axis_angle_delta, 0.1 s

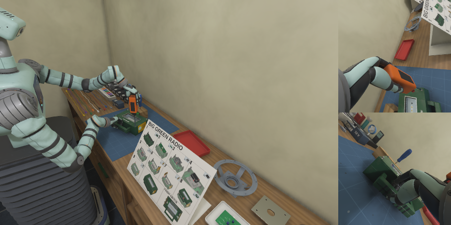R 437 50 46, 39 14 -91, 85 32 42, 14, tips 13 25 104, 18 52 105, 4 53 105. L 519 -47 257, -2 -2 -100, -86 51 0, 36, tips 6 -17 107, 21 -65 109, 1 -67 111. Base. Camera 207 -927 738, 47 72 -51, 85 -53 4

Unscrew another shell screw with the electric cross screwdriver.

right position: -0.1 0.0 0.1; rotation: 0.13 -0.92 0.36 0.2; gripper: 0.0; thumb: 0.2 2.5 -1.0; index: -0.2 -1.8 -0.8; middle: 0.0 -0.8 -0.3
left position: -0.1 0.0 -0.7; gripper: 2.1; thumb: 0.4 -3.4 -0.9; index: -0.1 1.2 -0.1; middle: 0.1 1.6 -0.3
base: 0.0 0.0 0.0
